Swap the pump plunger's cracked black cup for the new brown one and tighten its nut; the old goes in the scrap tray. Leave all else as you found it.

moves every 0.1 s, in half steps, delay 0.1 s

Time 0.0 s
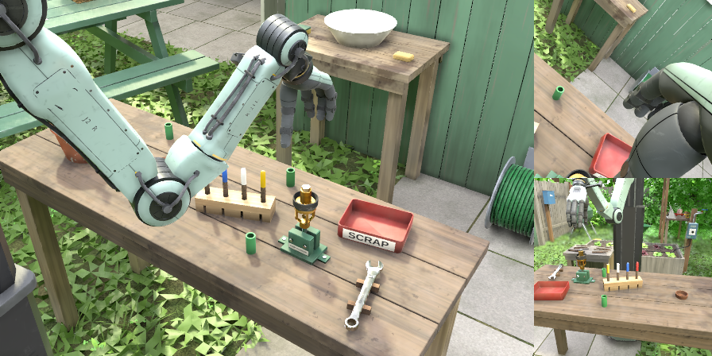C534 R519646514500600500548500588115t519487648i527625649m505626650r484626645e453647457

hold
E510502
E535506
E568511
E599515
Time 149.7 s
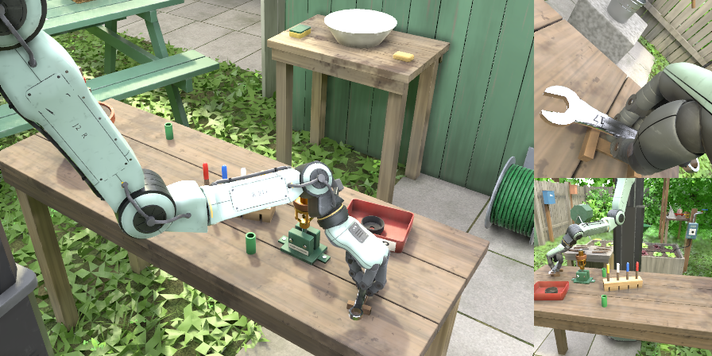C534 R552719470500600493584496445000t521554647i531566650m508561649r486552567e447650452

R503518498
R502514499t500507497i499495498m499495497
Rt500502499i500498499m500498499
Rt500499500i500501500m501500500
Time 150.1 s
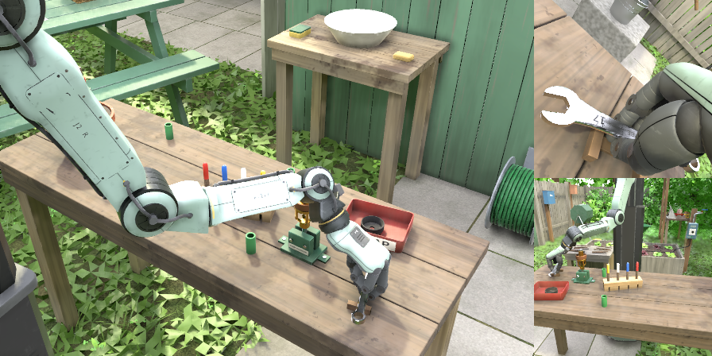C534 R553722470500600492584496446000t520554646i531566650m508562649r486552567e448650453

Rm500501500
Rt500498501i500501500
R497510500m500501500
Rt500495501i500503500m500503500
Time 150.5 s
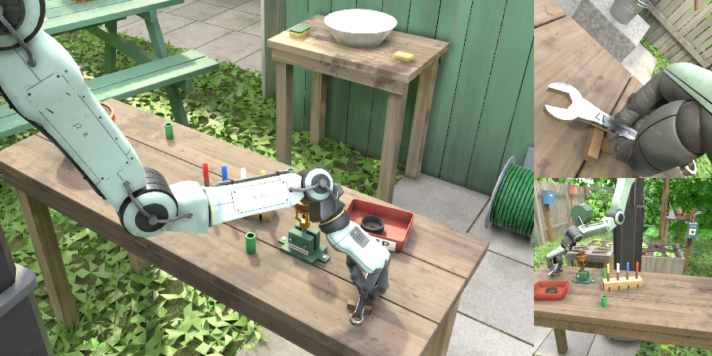C534 R553722470500600492584496446000t520554646i531568650m508563650r486552567e448650453

Rt500488502i500506500m500510500r500499504
Rt499479502i500511500m500514500r500499506
Rt499472503i500511500m500515500r500499506
Rt499468502i499510499m500513500r500499506
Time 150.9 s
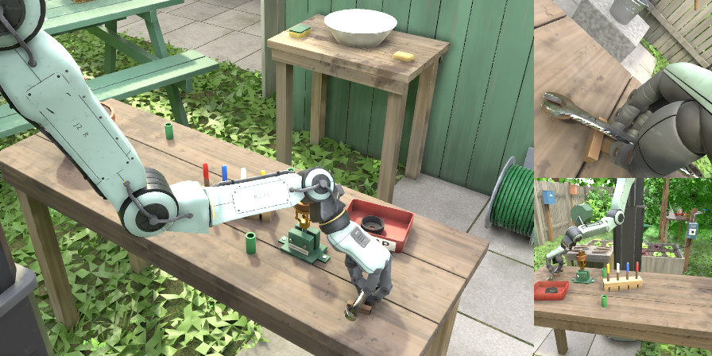C534 R553722470500600492584496446014t520543647i531576650m508575650r486550572e448650453

Rt500488501i500505500m500506500r500499506
Rt500495501i500501500m500501501r500498505
Rt500501501r500499503
Rt500501501m500499500
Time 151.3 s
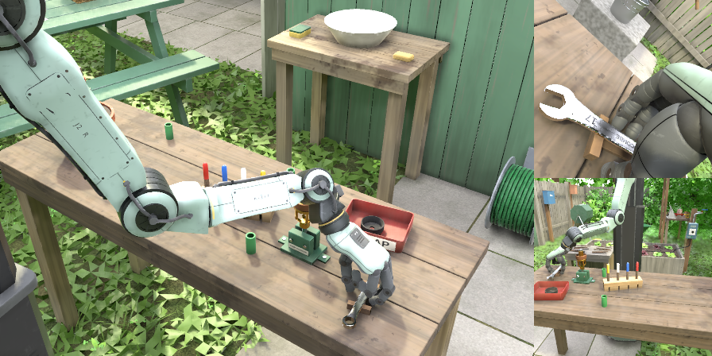C534 R553722470500600492584496446038t519525649i531583650m508583650r486549579e448650453

Rt500502501
Rt501503500
Rt501504500
Rt501504499
Rt501505499
Rt501505499
Rt501504500
Rt501504500
R499502498t501502500i500501500m500502500
R499488498
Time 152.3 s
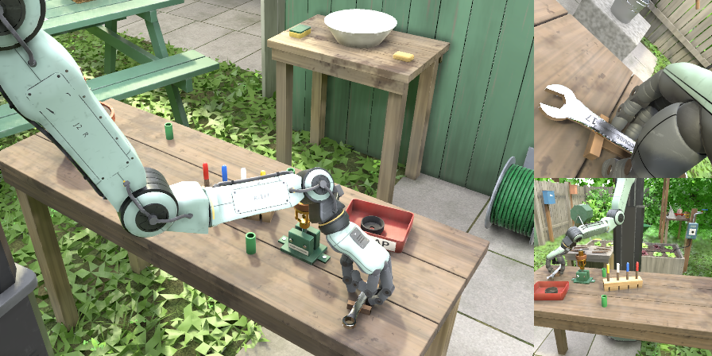C534 R553722470500600492584496446033t520530649i531582650m508582650r486549579e448650453

R498468497
R490448497t500498500i500501500
R484436495t499497500
R477434492t499494500i500504500m500504500
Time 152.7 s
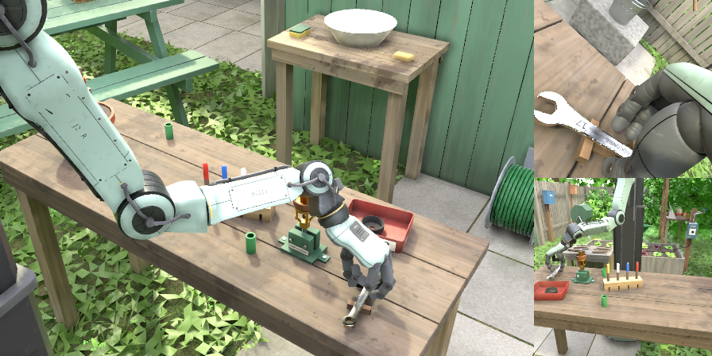C534 R552716470500600492584496446034t520531649i531583650m508584650r486549579e446651452

R473438490t500492500i500507500m500507500
R477452492t500490500i500510500m500510500
R484468495t500491500i500509500m500508500
R493484498i500505500
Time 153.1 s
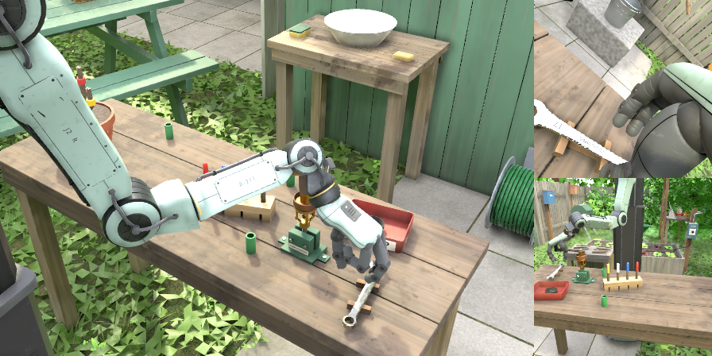C534 R547703468500600492584496446049t520522649i531590650m508591650r486549579e440653449

hold
R500500500
hold
hold
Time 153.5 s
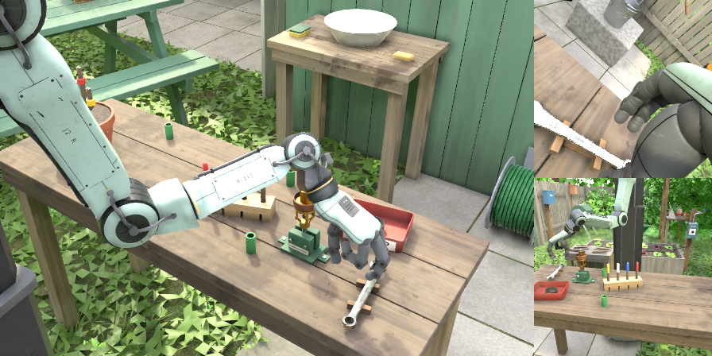C534 R546701467500600492584496446060t519517649i531595650m508596650r486549579e440653449

hold
hold
hold
hold
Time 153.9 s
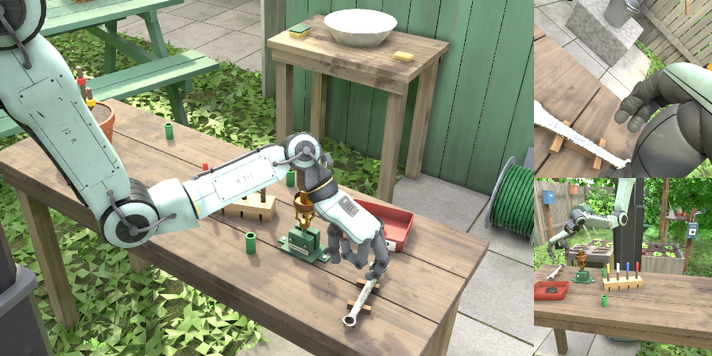C534 R546700467500600492584496446060t519517649i531595650m508596650r486549579e440653449

hold
hold
hold
hold
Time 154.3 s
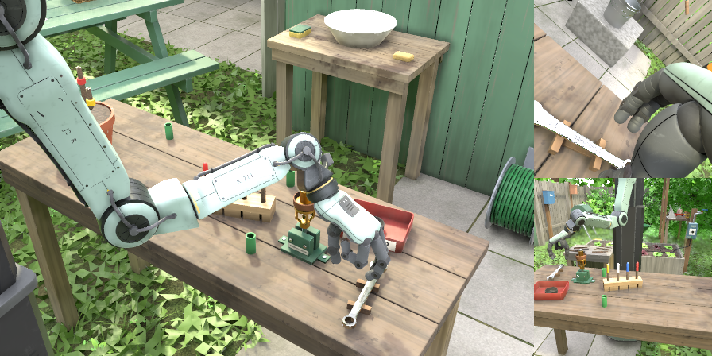C534 R546701467500600492584496446060t519517649i531595650m508596650r486549579e440653449

done
